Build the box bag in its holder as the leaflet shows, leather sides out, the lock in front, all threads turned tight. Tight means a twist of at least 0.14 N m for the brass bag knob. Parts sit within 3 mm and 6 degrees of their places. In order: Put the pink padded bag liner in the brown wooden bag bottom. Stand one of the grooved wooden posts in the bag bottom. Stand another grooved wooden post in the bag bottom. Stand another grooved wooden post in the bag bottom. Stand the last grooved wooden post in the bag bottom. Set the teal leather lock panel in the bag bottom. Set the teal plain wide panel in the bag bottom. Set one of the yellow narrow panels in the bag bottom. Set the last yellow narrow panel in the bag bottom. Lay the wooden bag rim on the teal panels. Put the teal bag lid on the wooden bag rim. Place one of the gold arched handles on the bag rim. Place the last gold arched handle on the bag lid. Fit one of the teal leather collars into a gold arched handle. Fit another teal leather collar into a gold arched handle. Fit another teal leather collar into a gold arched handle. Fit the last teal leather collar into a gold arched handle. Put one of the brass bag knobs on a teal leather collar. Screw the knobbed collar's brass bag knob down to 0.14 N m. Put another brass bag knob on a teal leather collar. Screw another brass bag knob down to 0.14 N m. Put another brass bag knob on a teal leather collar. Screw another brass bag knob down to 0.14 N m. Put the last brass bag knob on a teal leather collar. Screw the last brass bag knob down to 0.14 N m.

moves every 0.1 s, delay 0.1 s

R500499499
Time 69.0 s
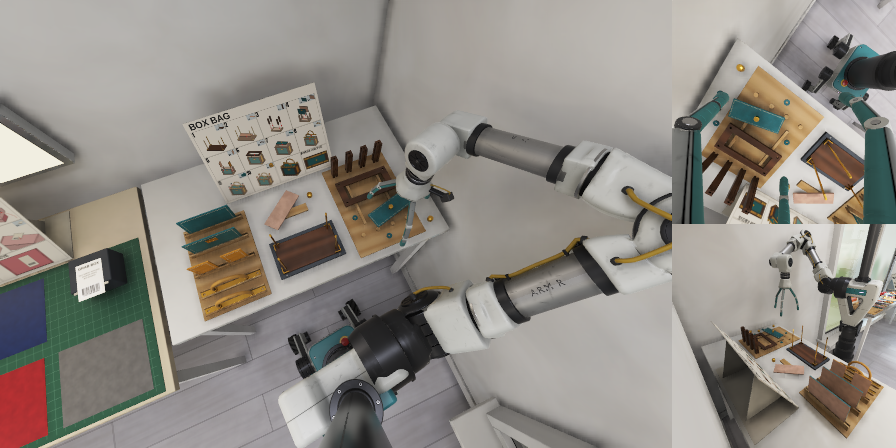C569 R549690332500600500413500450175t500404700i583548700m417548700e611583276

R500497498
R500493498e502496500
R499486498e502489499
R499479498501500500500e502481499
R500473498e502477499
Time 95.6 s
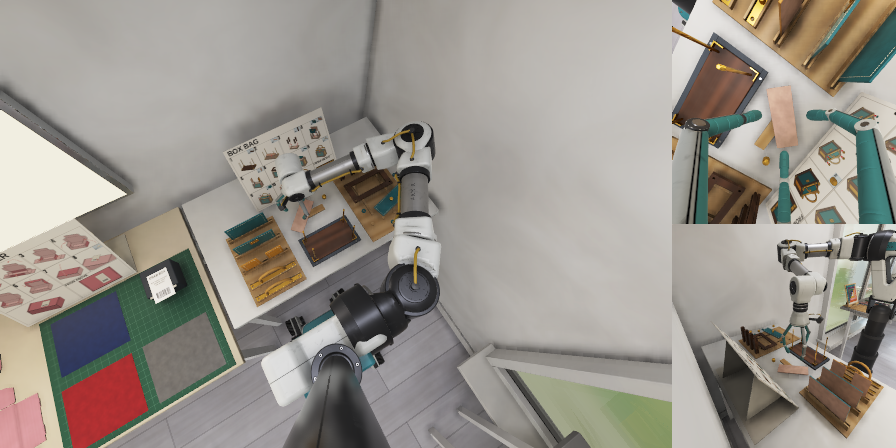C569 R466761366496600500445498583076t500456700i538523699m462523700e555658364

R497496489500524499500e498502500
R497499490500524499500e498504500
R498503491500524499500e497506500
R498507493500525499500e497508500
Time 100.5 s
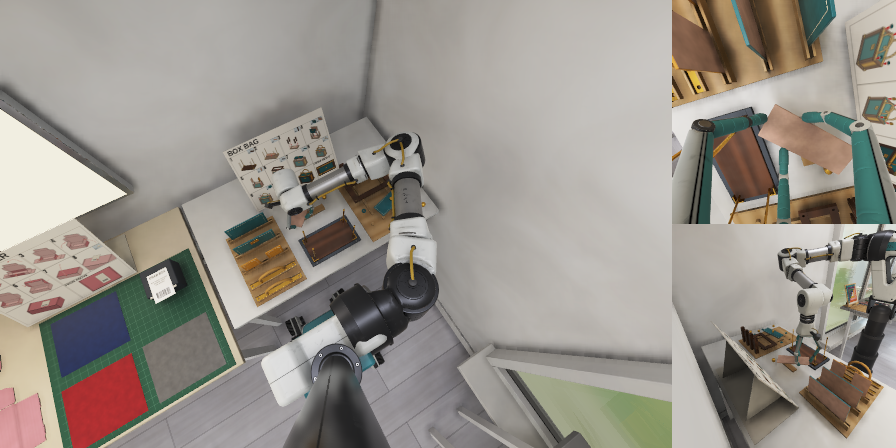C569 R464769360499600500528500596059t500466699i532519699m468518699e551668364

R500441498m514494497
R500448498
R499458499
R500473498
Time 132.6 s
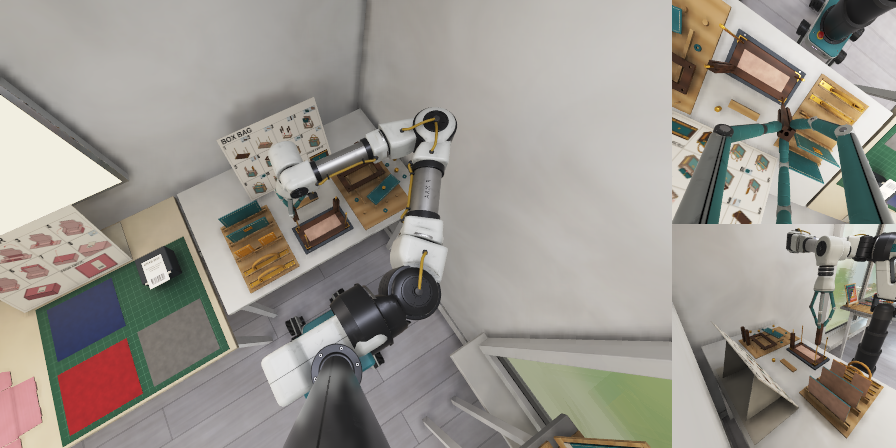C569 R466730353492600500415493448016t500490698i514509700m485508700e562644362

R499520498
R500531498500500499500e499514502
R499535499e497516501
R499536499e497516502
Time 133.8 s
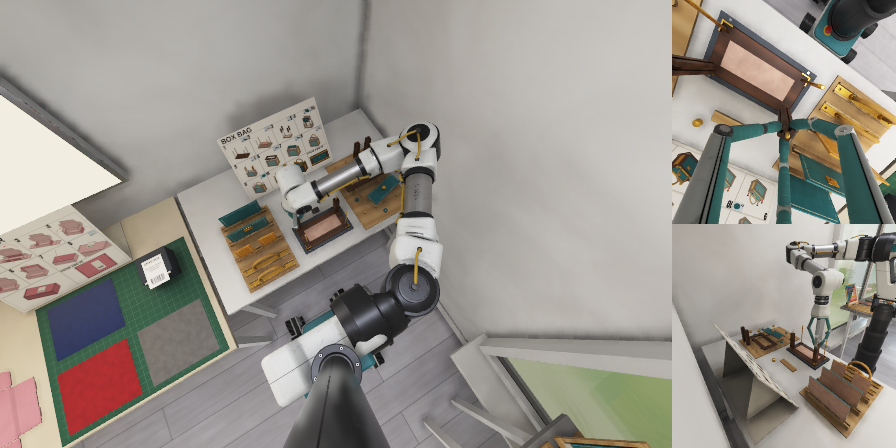C569 R466758353493600499415494448016t500490698i514509700m485508700e558658363

hold
hold
R500499499500500499500
R501500499
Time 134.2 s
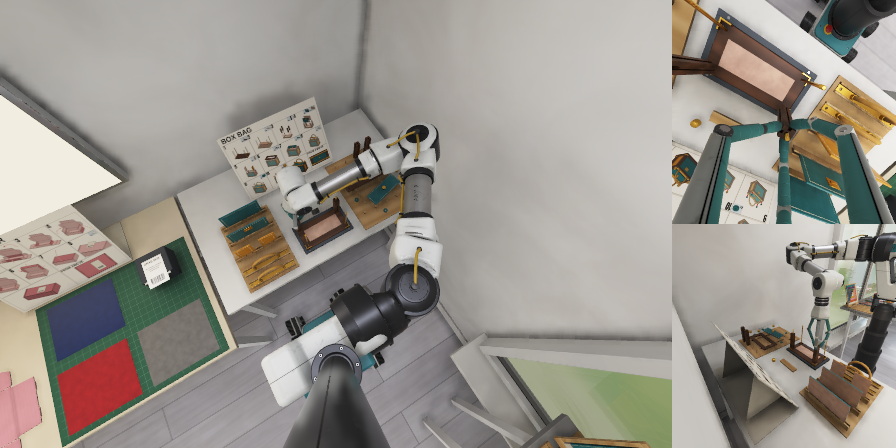C569 R466758353493600500415494448016t500490698i514509700m485508700e558659363

R500502499
R500504498
R500505498500500501500
R500503498501500503500
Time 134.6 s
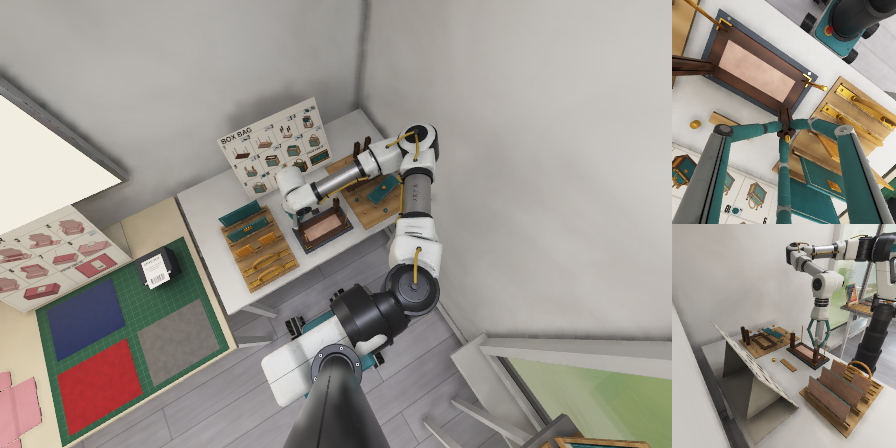C569 R466760353494600499415494448016t500490698i514509700m485508700e558659364

R500503499
R499502499
R499502499
hold
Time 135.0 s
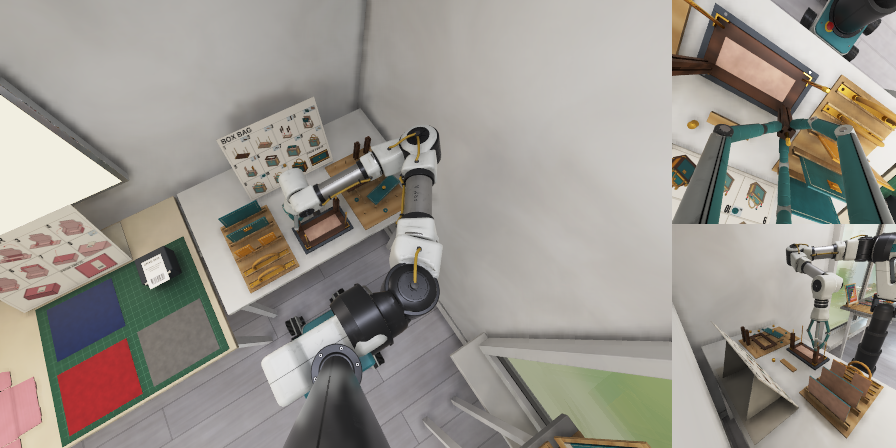C569 R466761354491600500415492448016t500490698i514509700m485508700e559660363

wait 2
Rt500499501i500499500m501499499
Rm501500500
Rt500500499i500501500m500501500
Rt500500499i500501500m499501500
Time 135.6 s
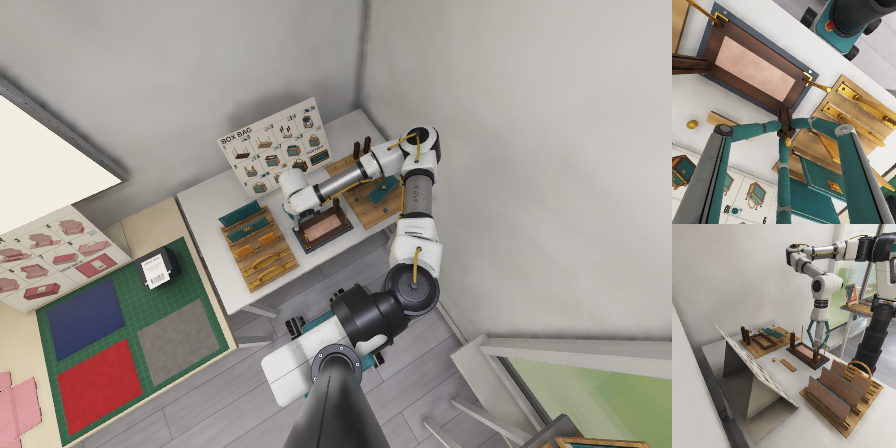C569 R466761354491600500415492448018t500489699i515509700m484509701e559661363

Rt500498500i501501500m499501500
Rt500497500i502501500m498501500
Rt500493500i504503499m496502499
Rt500489500i507504499m494503499
Rt500491501i504502500
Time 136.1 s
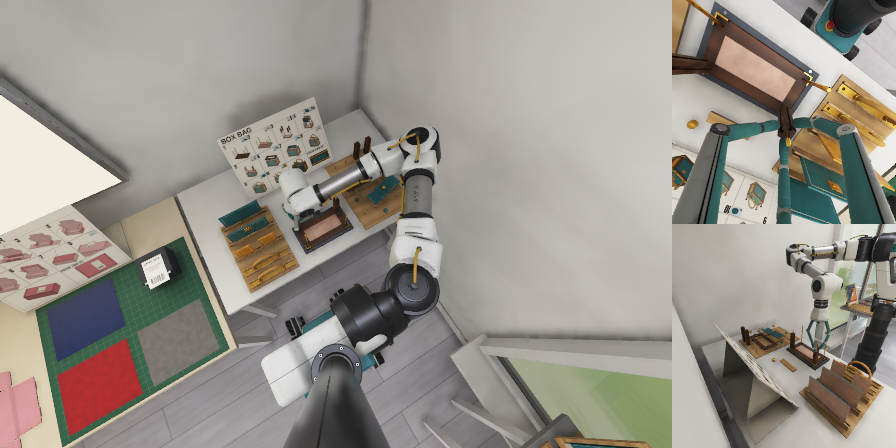C569 R466761354491600500415492448025t500485698i518511700m482510700e559661363

Rt500495501i502500500m498501500
Rt500498501
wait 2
R500485498t500499500i501500500m499501500
R500472499500501500500e505482500
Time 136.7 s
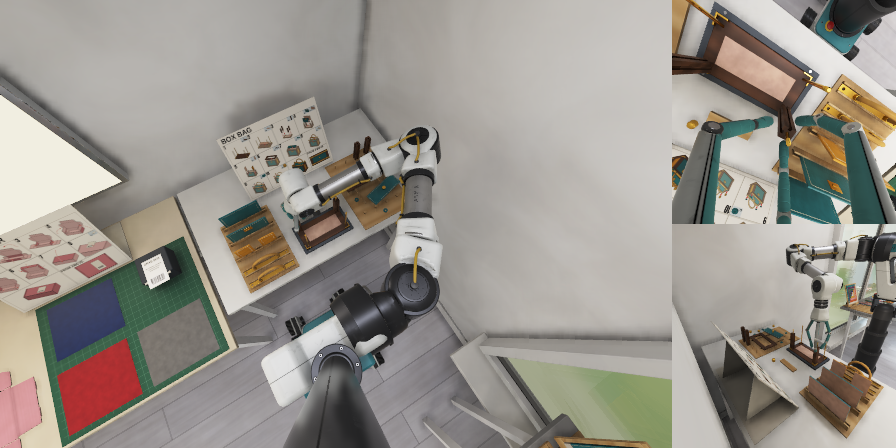C569 R466761354491600500415492448038t500475700i522513699m478513700e559661363

R503460503500506500500t500499500e509476499
R508459510500513499500e513477498
R517469523500519499500
R525483535499523498500
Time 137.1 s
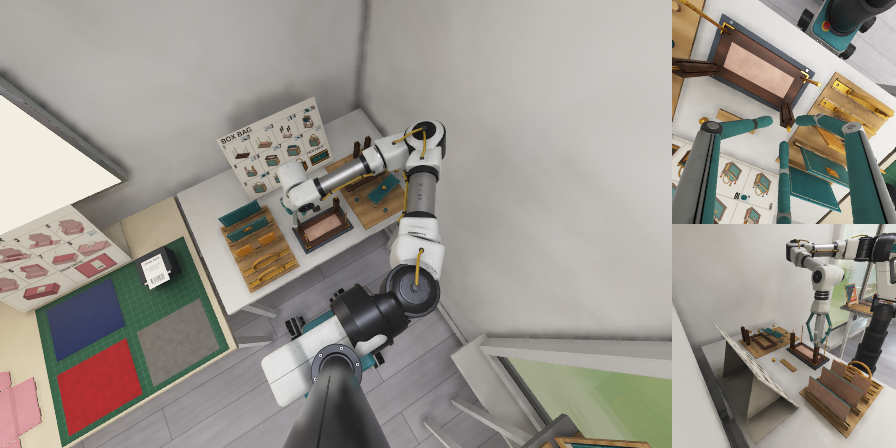C569 R467751355491600501412492453040t500474700i523513699m477513700e562654363

R531494545499524498500
R533500548499525498500
R533502549500525499500e524498492
R534502549500525499500e522499492
